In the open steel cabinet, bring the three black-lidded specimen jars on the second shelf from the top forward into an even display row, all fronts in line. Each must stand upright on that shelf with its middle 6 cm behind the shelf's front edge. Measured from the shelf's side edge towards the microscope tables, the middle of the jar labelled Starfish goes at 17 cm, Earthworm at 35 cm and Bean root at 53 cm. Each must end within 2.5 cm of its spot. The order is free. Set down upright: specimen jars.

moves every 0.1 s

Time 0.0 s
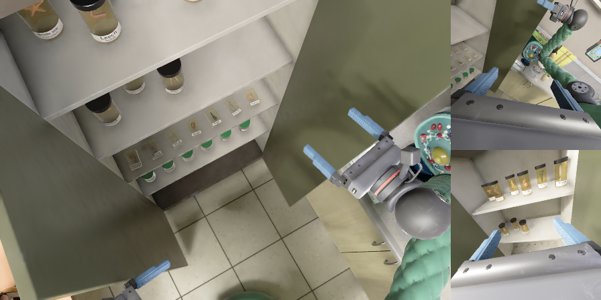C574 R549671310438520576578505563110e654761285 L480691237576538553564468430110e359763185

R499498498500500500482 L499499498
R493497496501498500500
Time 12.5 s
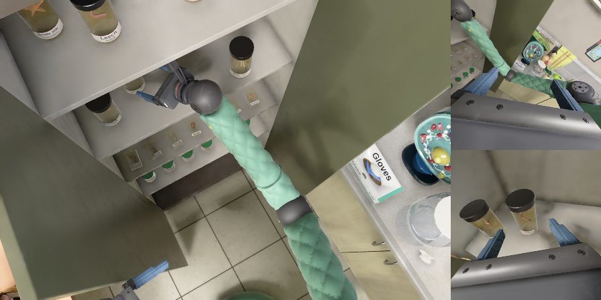C574 R444748374423546545550500586092e556805283 L480691237576538553564468430110e359763186

hold
hold
hold
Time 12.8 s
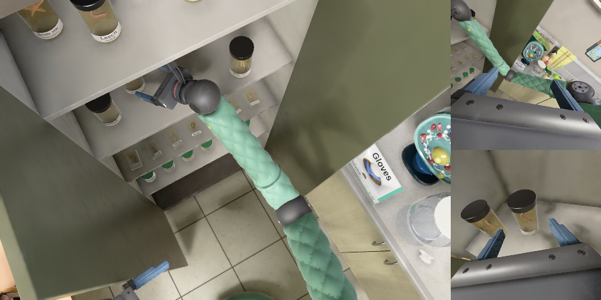C574 R444748374423546545550500586092e556805283 L480691237576538553564468430110e359763186

hold
R501499500
hold
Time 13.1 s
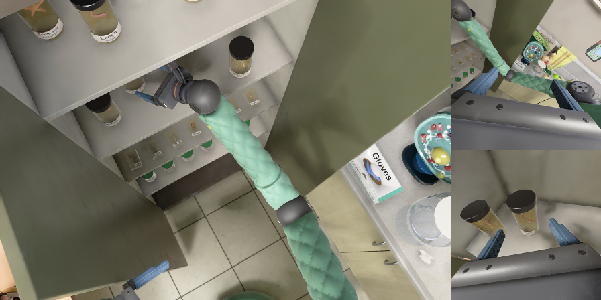C574 R444748374423546545550500586092e556805283 L480691237576538553564468430110e359763186

R501499500
hold
hold
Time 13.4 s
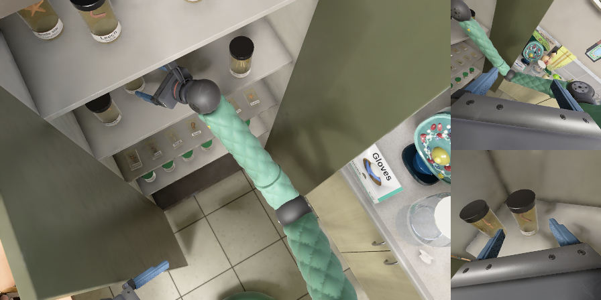C574 R444749374423546545550500586092e556805283 L480691237576538553564468430110e359763186

R498501502
R492504506
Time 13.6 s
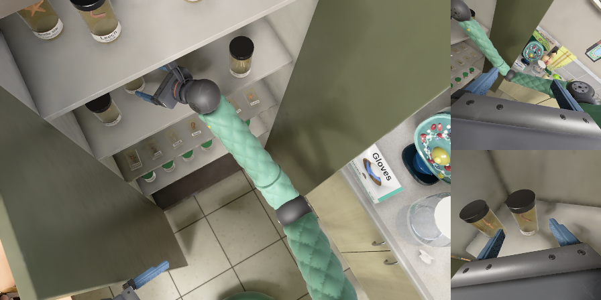C574 R444749374423546545550500586092e555805283 L480691237576538553564468430110e359763186

R483507511500499500500
R476508514500499499500
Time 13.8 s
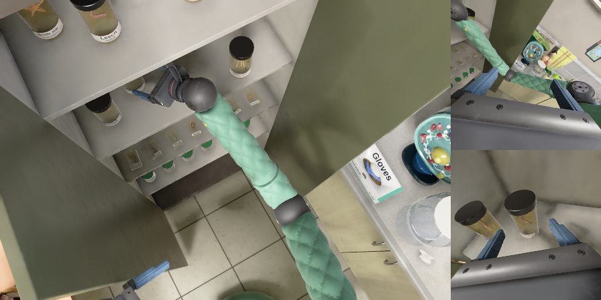C574 R441750376423546544550500586092e553804283 L480691237576538553564468430110e359763186

R474508515e475486505
R475505514e475486505
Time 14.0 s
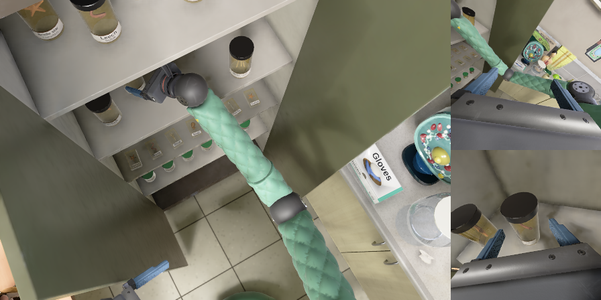C574 R436753380423547544549500587092e549801284 L480691237576538553564468430110e359763186

R480503511500500500500e479487504
R484501508e482488504
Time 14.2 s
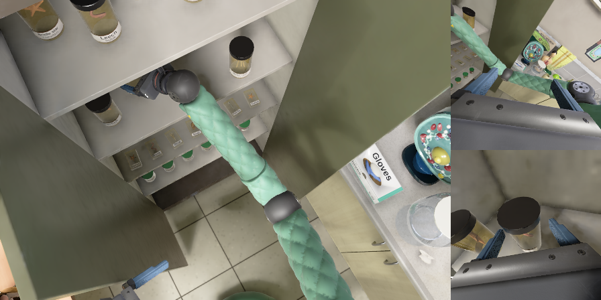C574 R429754383424547544549500587092e545799285 L480691237576538553564468430110e359763186

R489499506
R494500504
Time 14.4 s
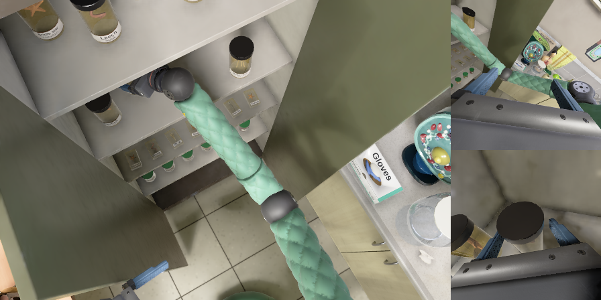C574 R426754385423547543549500587092e543798285 L480691237576538553564468430110e359763186

R499499502
hold
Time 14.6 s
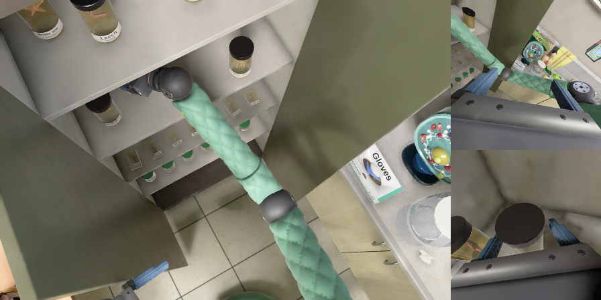C574 R425755385423547544549500587092e543797286 L480691237576538553564468430110e359763186

hold
R501498499500500500463
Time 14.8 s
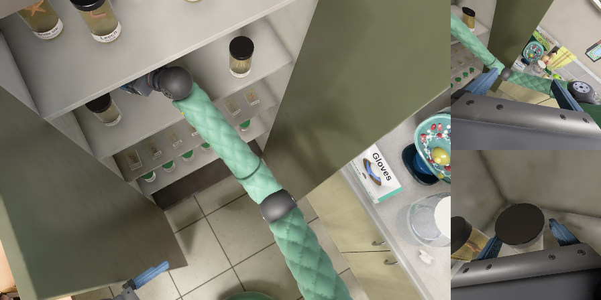C574 R425755385423547544549500587092e542797286 L480691237576538553564468430110e359763186

hold
hold
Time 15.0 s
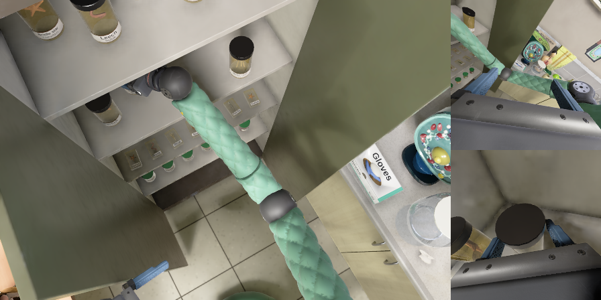C574 R425755385423547544549500587070e542797286 L480691237576538553564468430110e359763186

hold
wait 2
R502496499
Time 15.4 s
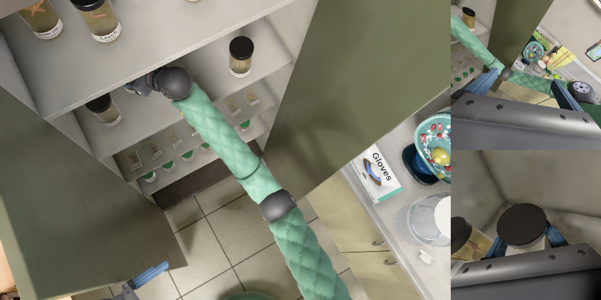C574 R425755385424547544549500587068e542797286 L480691237576538553564468430110e359763186

R502492499
R502488499
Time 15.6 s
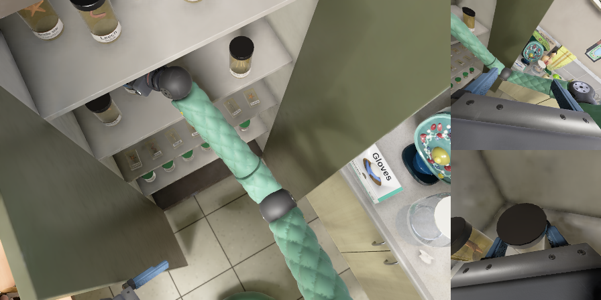C574 R425755385424548543549500587068e542797286 L480691237576538553564468430110e359763186

R503483499
R503482498
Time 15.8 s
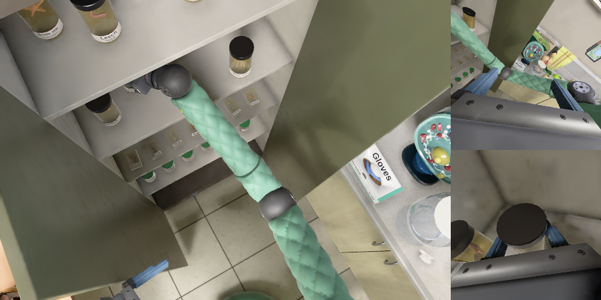C574 R425752386424548543549500587068e542796287 L480691238576538553564468430110e359762186

R504485497
hold
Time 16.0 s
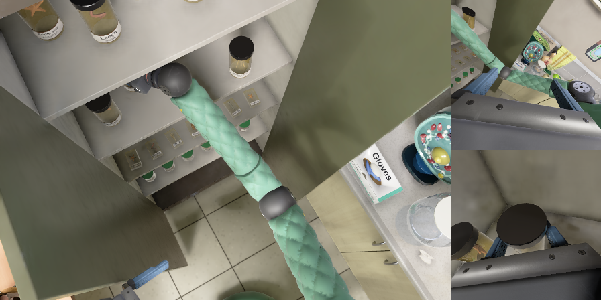C574 R425750385424548543549500587068e542795287 L480691237576538553564468430110e359762186

hold
hold
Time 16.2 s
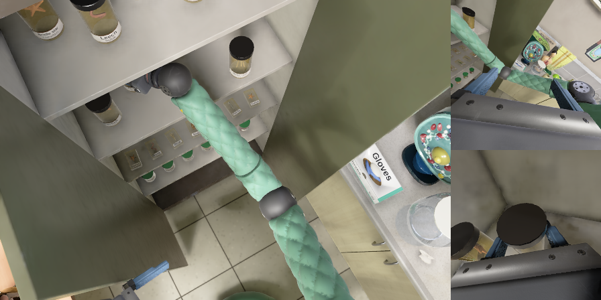C574 R425750385424548543549500587068e542795287 L480691237576538553564468430110e359762186

R508496498
R517496496500499501500
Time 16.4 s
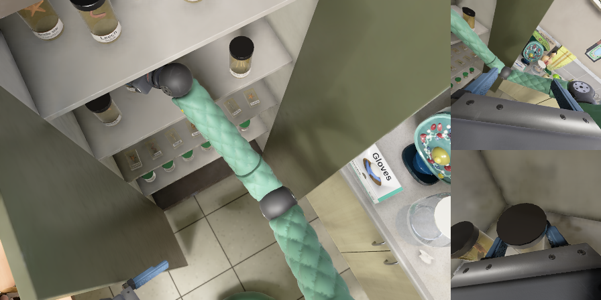C574 R427750385424548543549500587068e543795287 L480691237576538553564468430110e359762186

R530496494e513508499
R540495492501498501500
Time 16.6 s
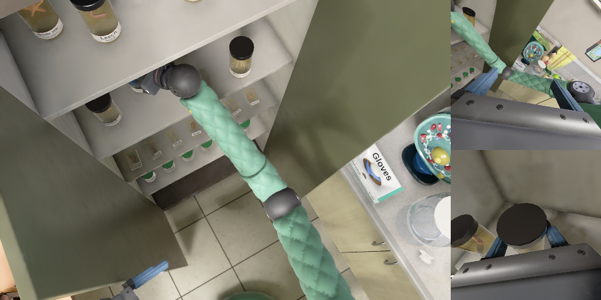C574 R433750384423548543549500587068e546797287 L480691237576538553564468430110e359762186

R546495490501497501500
R549497490500496501500
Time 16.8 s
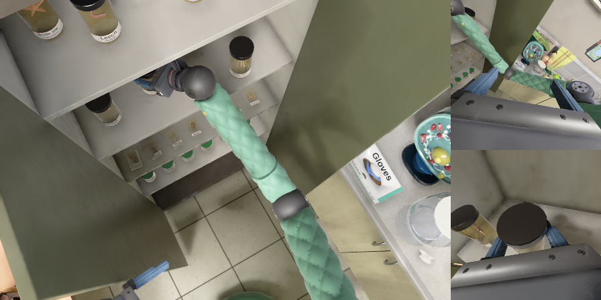C574 R442750382422547541546500589068e553800286 L480691237576538553564468430110e359762186

R551499490500495501500e532510497
R551500490501495500500e532510496
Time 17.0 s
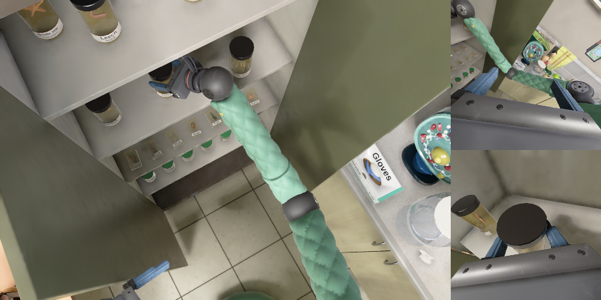C574 R453751380420547538543500590068e561803286 L480691237576538553564468430110e359762186

R544501491501497500500
R536502493500498501500
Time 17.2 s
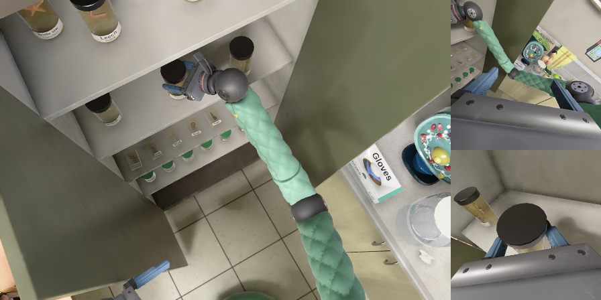C574 R462752378420547536541500591068e568805284 L480691237576538553564468430110e359762186

R527503494
R519503495
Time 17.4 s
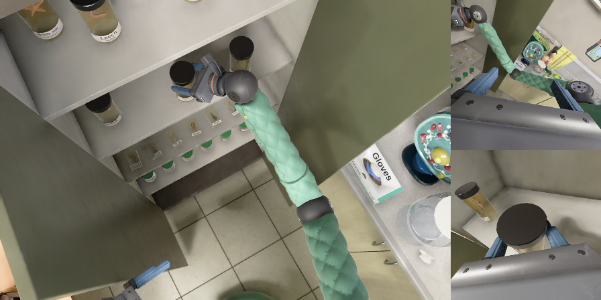C574 R467753377419547536541501591068e573807283 L480691237576538553564468430110e359763186

R510503496
R505502497
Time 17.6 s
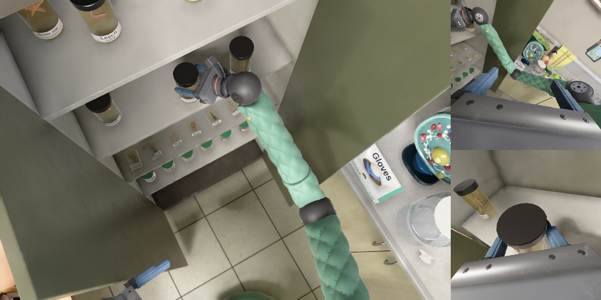C574 R468755377419547536541500591068e575808282 L480691238576538553564468430110e359763186

hold
R501499498500500500500
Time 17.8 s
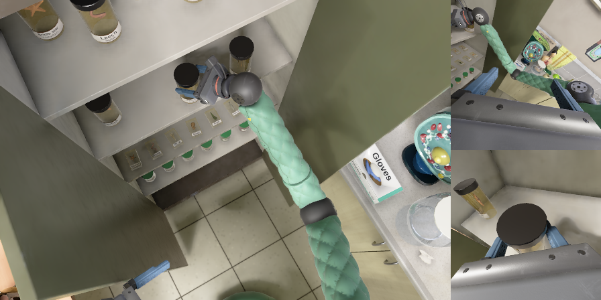C574 R469755377419547536541500591068e576809282 L480691237576538553564468430110e359763186

hold
R501499499
hold
R501498500
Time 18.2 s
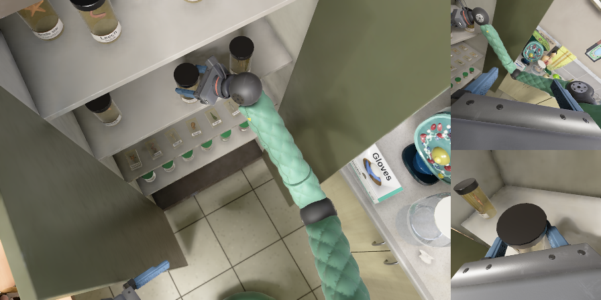C574 R469755377419547536540500591068e576808282 L480691237576538553564468430110e359763186

R500496500
hold
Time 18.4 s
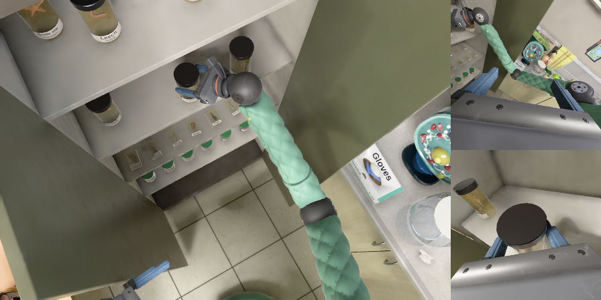C574 R469755377419547536541500591068e576808282 L480691237576538553564468430110e359763186

R499496499500500501500
hold
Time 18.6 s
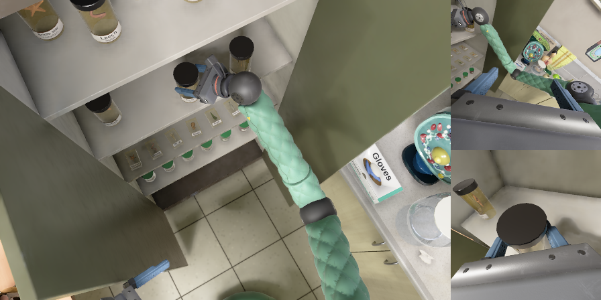C574 R468755377419547536541500591068e576808282 L480691238576538553564468430110e359763186

R499497498
R500498498
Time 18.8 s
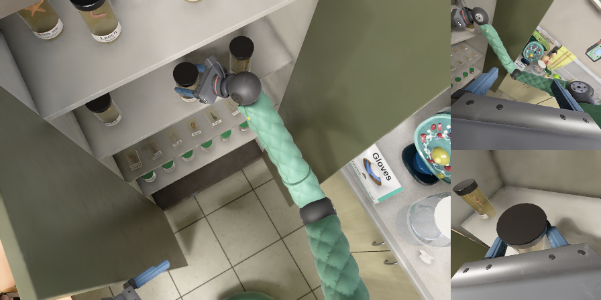C574 R468755377419547536541500591068e575808282 L480691237576538553564468430110e359763186

hold
hold
hold
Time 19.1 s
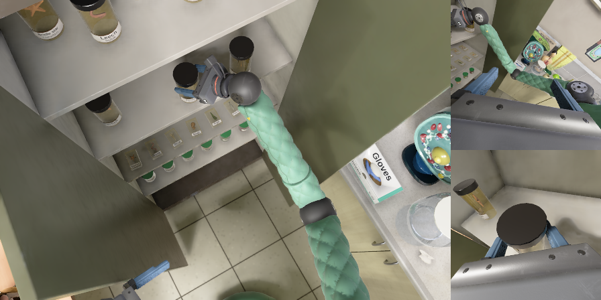C574 R468755377419547536540500591068e575808282 L480691237576538553564468430110e359763186

R501496498
hold
hold
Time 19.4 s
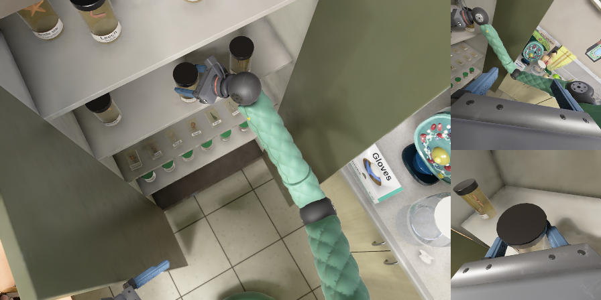C574 R468755377419547536540500591068e576808282 L480691237576538553564468430110e359763186

hold
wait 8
R500498498500500500524
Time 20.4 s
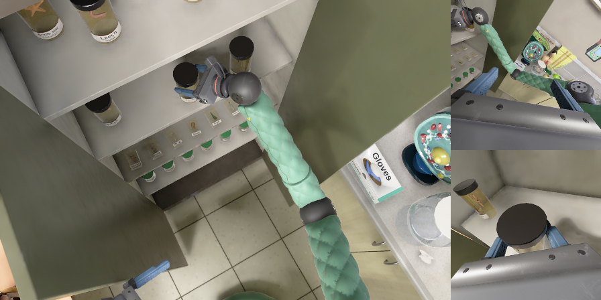C574 R468755377419547536540500591068e576808282 L480691237576538553564468430110e359763186

hold
hold
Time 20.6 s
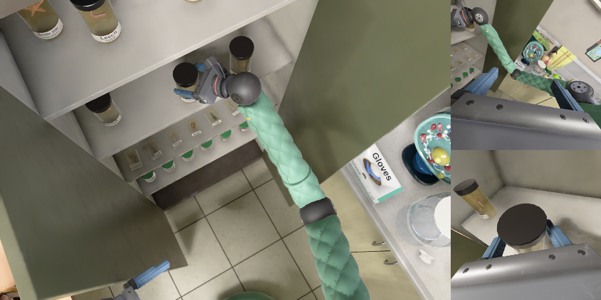C574 R468754377419547536541500591087e576808282 L480691237576538553564468430110e359763186

hold
R501500499
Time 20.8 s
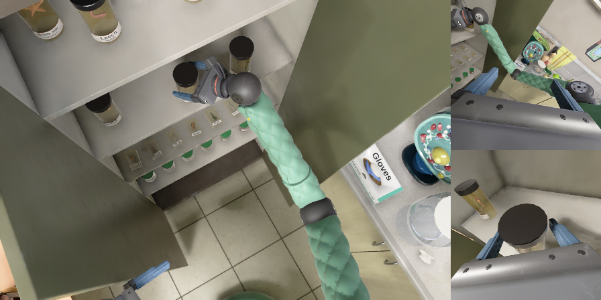C574 R468754377419547536541500591092e575808282 L480691237576538553564468430110e359763186

R507500497500501500500
R514500493
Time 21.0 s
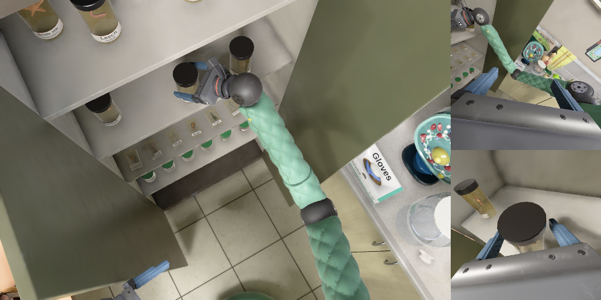C574 R469755377419547536541500591092e576809282 L480691237576538553564468430110e359763186

R524498484500502499500
R530495475499503499500e518510490
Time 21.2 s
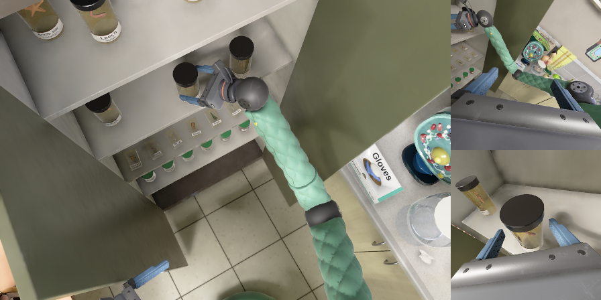C574 R475754373421548538543500590092e580810280 L480691238576538553564468430110e359763186

R525494467499503499500e514512488
R512494461500502499500e507511488
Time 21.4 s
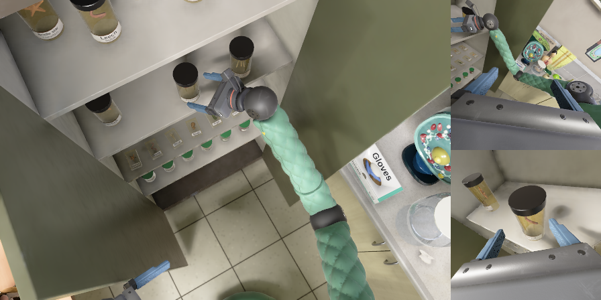C574 R480754366422548539545500589092e584813278 L480691237576538553564468430110e359763186

R494494458500501499500
R479494459499500499500
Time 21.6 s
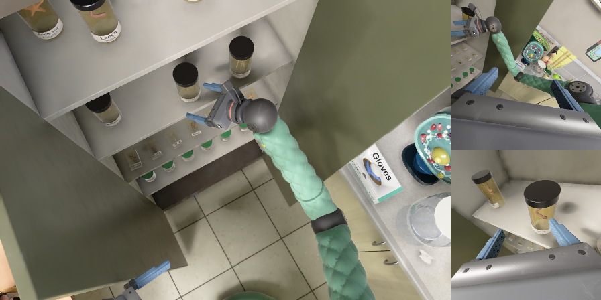C574 R478753357422549540545500589092e585815275 L481691237576538553564468430110e359763185

R464494467499499499500e473502499
R455493476500498500500e464498503
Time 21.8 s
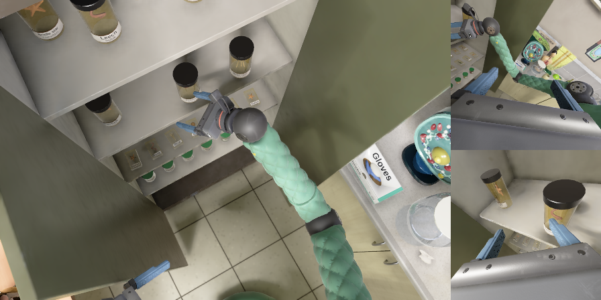C574 R472752352422549539545500589092e581816274 L480691237576538553564468430110e359763185

R448494485500497500500e459494507
R447494493500497499500e458490509
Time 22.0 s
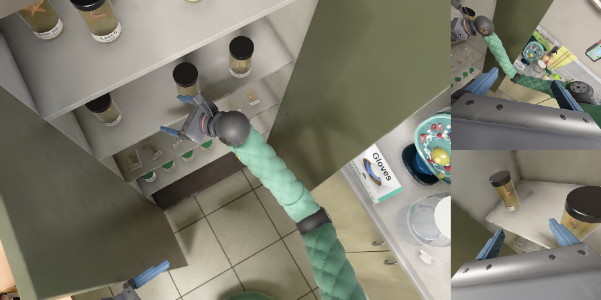C574 R461751349422549538543500590092e573815275 L480691237576538553564468430110e359763186

R447494498500497500500 L501498498
R448494500500497500500
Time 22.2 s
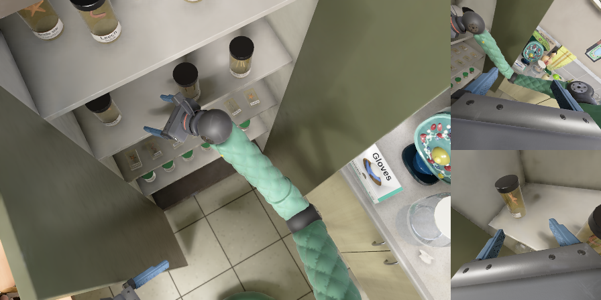C574 R447750349421550535541500591092e565813277 L480691237576538553564468430110e359763186

R454494501500497500500
R461494501500498500500e466487505
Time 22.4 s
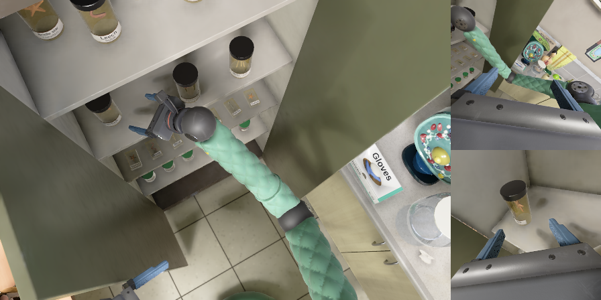C574 R437749349420550534539500592092e558809279 L480691237576538553564468430110e359763186

R471496501
R481497501500499500500
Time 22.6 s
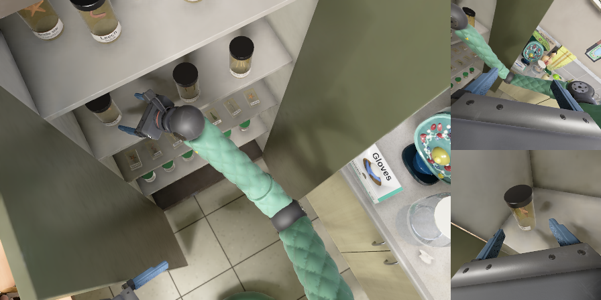C574 R431749349420550533538500592092e552808279 L479691237576538553564468430110e359763185

R492497501
R499498500
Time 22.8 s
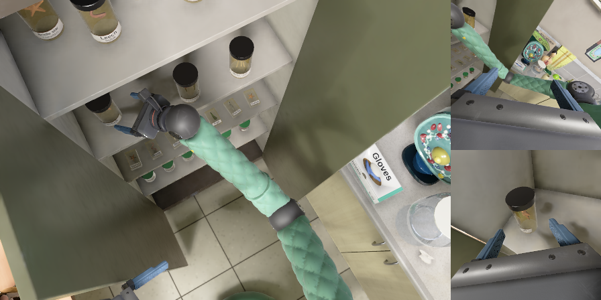C574 R429749350420550533538500593092e550807280 L480691237576538553564468430110e359763186

R502498499500500501500
hold
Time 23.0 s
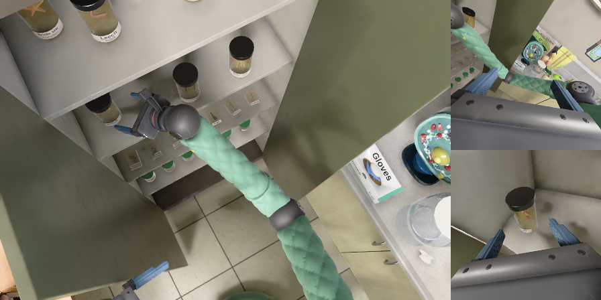C574 R429749350420550533538500593092e550807280 L480691237576538553564468430110e359763186

R501499500
R497501501
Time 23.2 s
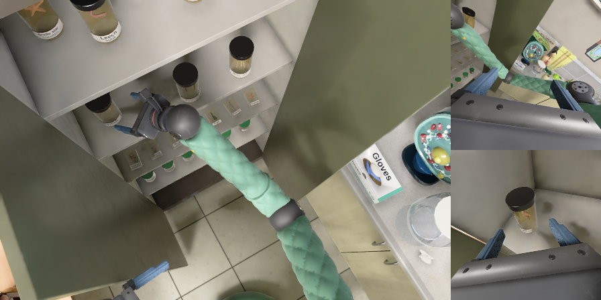C574 R429749350420550533538500593092e550807280 L480691237576538553564468430110e359763185

R491504503
R481506507
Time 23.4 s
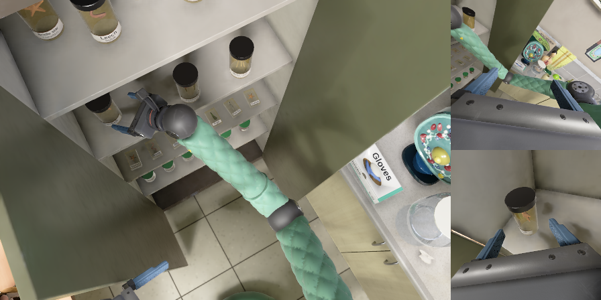C574 R426750351420550533538500593092e549807280 L480691237576538553564468430110e359763185

R474508511
R471508512e475491500
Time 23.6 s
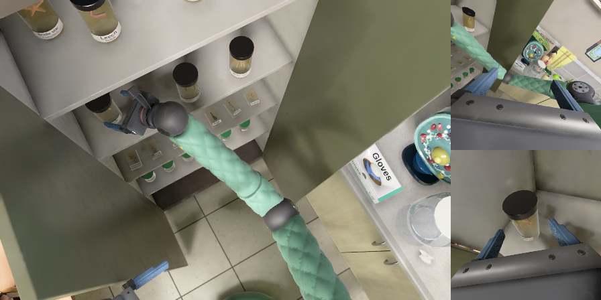C574 R420752354420550533538500593092e545805280 L480691237576538553564468430110e359763185

R472507511
R476503509
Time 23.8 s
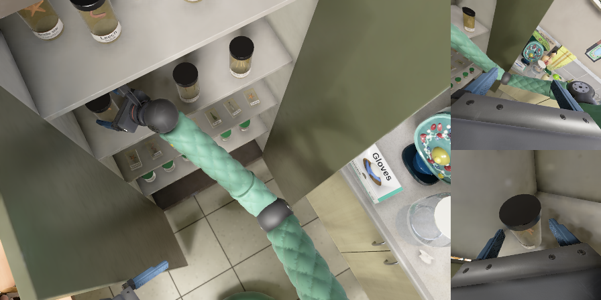C574 R413754356420550532538500593092e540804280 L480691237576538553564468430110e359763186

R483501507
R488500505
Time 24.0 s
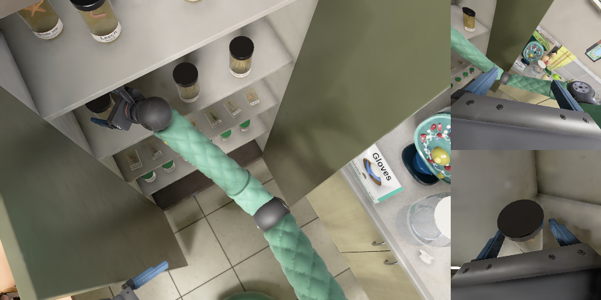C574 R410755357420550533538500593092e538802280 L480691237576538553564468430110e359763186

R492500503
R497498502
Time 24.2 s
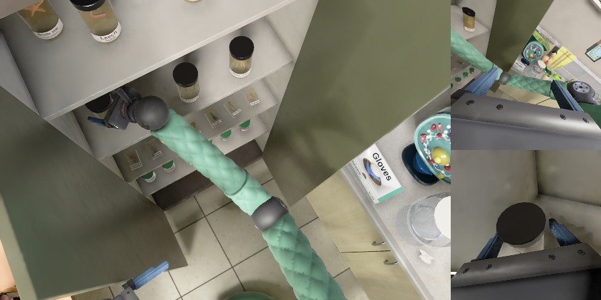C574 R408755358420550533538500593092e536801280 L480691237576538553564468430110e359762186

hold
hold
R502499499500500500463
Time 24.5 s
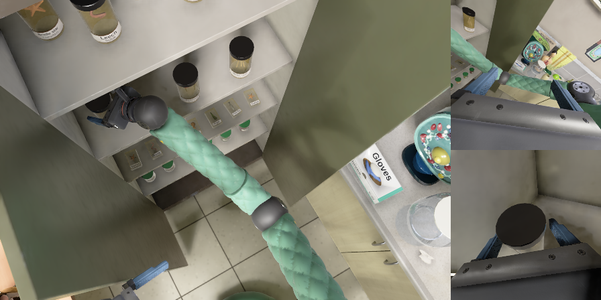C574 R408755358420550533538500593092e536801281 L480691237576538553564468430110e359763186

hold
hold
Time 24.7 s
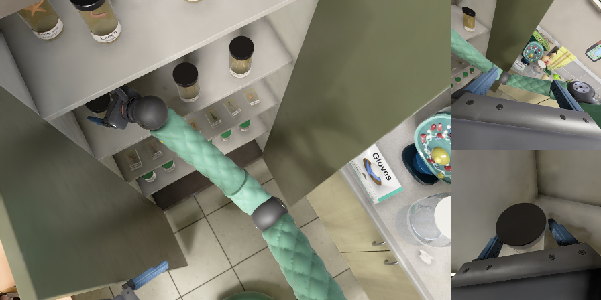C574 R408755358420550533538500593078e536801280 L480691237576538553564468430110e359763186

hold
hold
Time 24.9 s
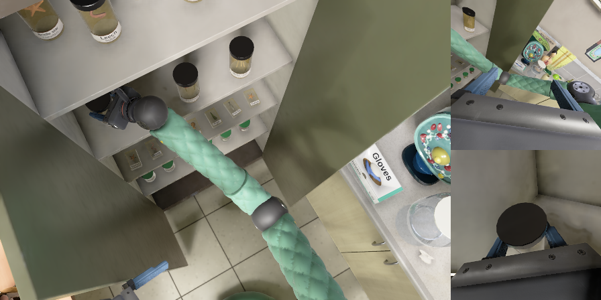C574 R408755358420550533538500593065e536801280 L480691237576538553564468430110e359763186

hold
R502497500
R502494500
R502491500
